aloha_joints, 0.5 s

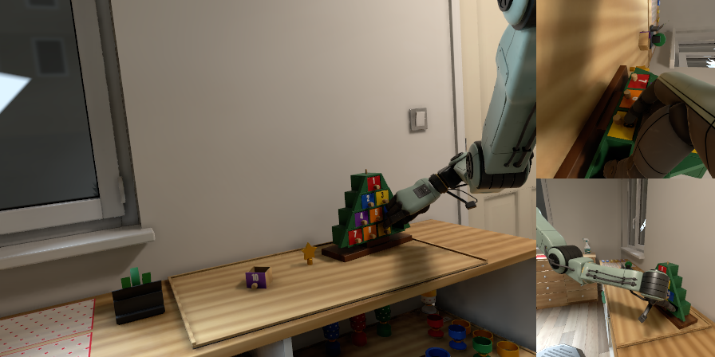R joints 99 46 44 58 -90 -152, 167 -705 88, 43 -60 -67, 81 58 0, 41, tips 19 15 148, 20 96 150, 8 52 90, -13 48 79. Torso joints 618. Base. Camera 372 509 391, 16 -98 -10, -98 -15 -10
[1.730, 0.795, 0.774, 1.007, -1.576, -2.646, 0.35, 0.019, 0.015, 0.148, 0.020, 0.096, 0.150, 0.008, 0.052, 0.090, -0.013, 0.048, 0.079, 0.618, 0.000, 0.000, 0.000]

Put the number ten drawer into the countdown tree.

[1.731, 0.606, 1.095, 1.066, -1.664, -2.501, 0.16, 0.020, 0.031, 0.149, 0.020, 0.080, 0.150, 0.008, 0.052, 0.089, -0.013, 0.048, 0.079, 0.618, 0.000, 0.000, 0.000]
